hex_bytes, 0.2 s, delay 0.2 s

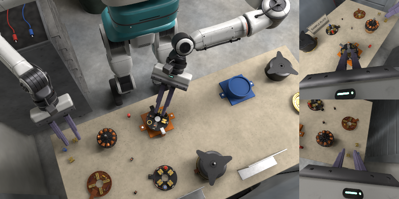R -265 873 200, 25 85 -47, -88 -1 -48, 34. L 51 854 302, -24 77 -60, -93 0 37, 16. Base. Camera 1788, 1 93 37, 100 -1 0

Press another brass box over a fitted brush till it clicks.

7AE7FF8948058007E9BC97CA80982E800800800FFF800800800
